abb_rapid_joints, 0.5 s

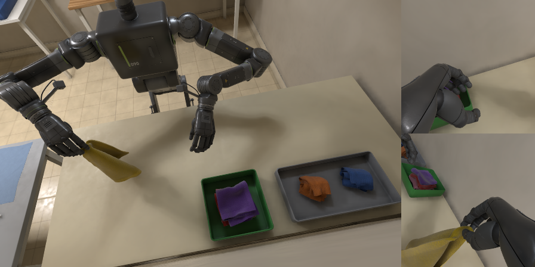R joints 84 64 -61 115 85 -60 13, 476 -198 351, 22 17 -96, 75 60 28, 0, tips 14 45 122, 23 58 126, 3 58 126, -13 50 122, -27 52 109. L joints 47 57 -42 127 43 -62 71, 476 160 245, 24 -46 -85, -97 -5 -24, 44, tips 15 -17 124, 21 -76 125, 4 -76 125, -12 -76 122, -27 -79 109. Torso joints 324. Base. Camera 824 210 910, -50 -2 -87, 14 99 -10
T_ROB_R: MoveAbsJ [84.3,64.5,-61.1,115.1,85.4,-60.0,13.3], vmax, fine, tool0;
T_ROB_R: g_MoveTo 0.0;
T_ROB_R: Set_thumb [14.4,44.5,122.0];
T_ROB_R: Set_index [23.4,58.3,126.3];
T_ROB_R: Set_middle [2.9,58.3,126.4];
T_ROB_R: Set_ring [-12.7,50.1,121.9];
T_ROB_R: Set_little [-27.4,51.7,109.2];
T_ROB_L: MoveAbsJ [46.8,57.4,-42.5,127.4,43.4,-61.5,70.6], vmax, fine, tool0;
T_ROB_L: g_MoveTo 43.9;
T_ROB_L: Set_thumb [15.3,-17.1,124.2];
T_ROB_L: Set_index [21.1,-76.2,125.4];
T_ROB_L: Set_middle [3.9,-76.0,125.3];
T_ROB_L: Set_ring [-12.4,-76.5,121.7];
T_ROB_L: Set_little [-27.3,-78.8,109.2];
Set_torso [324.4];
Set_base [0.0,0.0,0.0];

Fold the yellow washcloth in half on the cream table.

T_ROB_R: MoveAbsJ [90.8,53.8,-63.5,117.9,62.7,-72.9,45.1], vmax, fine, tool0;
T_ROB_R: Set_thumb [18.7,68.9,109.4];
T_ROB_R: Set_index [20.0,39.5,117.8];
T_ROB_R: Set_middle [4.3,46.6,120.8];
T_ROB_R: Set_ring [-12.7,50.5,121.9];
T_ROB_R: Set_little [-27.3,51.6,109.2];
T_ROB_L: MoveAbsJ [42.7,56.1,-40.8,132.7,40.1,-61.0,78.5], vmax, fine, tool0;
T_ROB_L: g_MoveTo 43.7;
T_ROB_L: Set_thumb [15.2,-17.2,124.2];
T_ROB_L: Set_index [21.1,-76.0,125.3];
T_ROB_L: Set_middle [3.9,-75.9,125.3];
T_ROB_L: Set_ring [-12.8,-76.0,121.9];
T_ROB_L: Set_little [-27.1,-78.4,109.1];
